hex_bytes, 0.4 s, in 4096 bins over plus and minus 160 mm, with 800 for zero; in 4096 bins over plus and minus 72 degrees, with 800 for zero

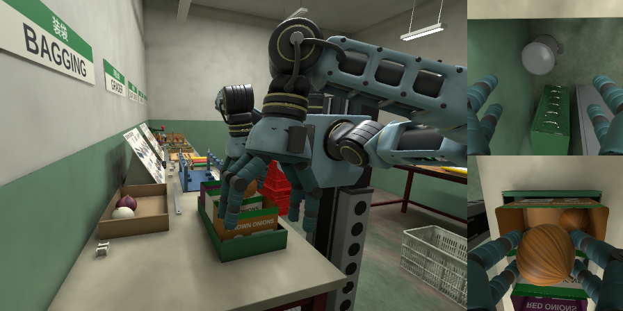R 38 182 532, 13 99 5, -93 14 -34, 46, tips 19 -30 131, 19 32 131, -19 34 131, -19 -32 131. L 49 137 269, -13 98 -15, 94 17 28, 98, tips 19 57 131, 19 -57 131, -19 -57 131, -19 57 131. Base. Camera 1158, 1 19 98, 100 -3 0

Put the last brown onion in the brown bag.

80E77B9E888B7FE801B848008008008008008008008008008008008008008008008008008001F1800800800800800800800800800800800800800800800
